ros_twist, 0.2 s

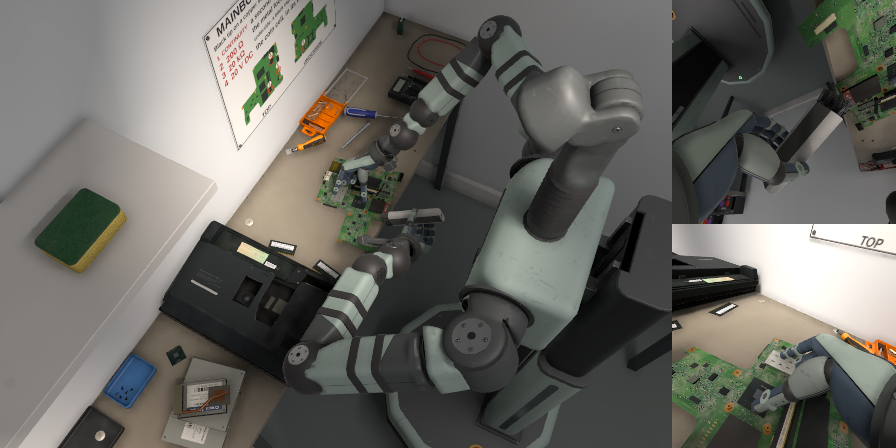R 472 -151 767, -7 58 -81, 99 11 0, 46, tips 13 -1 106, 16 77 107, 5 38 53, -9 36 47. L 281 -124 826, 18 -98 -7, 41 1 91, 36, tips 15 -13 105, 17 -62 105, 3 -62 105, -10 -62 103. Base. Camera 130 523 1971, 24 -42 -87, -90 -44 -4

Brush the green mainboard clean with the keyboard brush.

right_twist: {linear: {x: 0.000, y: 0.000, z: 0.000}, angular: {x: 0.00, y: 0.00, z: 0.00}}
right_gripper: {position: 0.031}
right_thumb: {thumb_x: 0.000, thumb_y: 0.000, thumb_z: 0.000}
right_index: {index_x: 0.000, index_y: 0.000, index_z: 0.000}
right_middle: {middle_x: 0.000, middle_y: 0.000, middle_z: 0.000}
right_ring: {ring_x: 0.000, ring_y: 0.000, ring_z: 0.000}
left_twist: {linear: {x: 0.000, y: 0.002, z: 0.040}, angular: {x: 0.00, y: 0.00, z: 0.00}}
left_gripper: {position: 0.022}
left_thumb: {thumb_x: 0.000, thumb_y: 0.000, thumb_z: 0.000}
left_index: {index_x: 0.000, index_y: 0.000, index_z: 0.000}
left_middle: {middle_x: 0.000, middle_y: 0.000, middle_z: 0.000}
left_ring: {ring_x: 0.000, ring_y: 0.000, ring_z: 0.000}
cmd_vel: {linear: {x: 0.000, y: 0.000}, angular: {z: 0.00}}
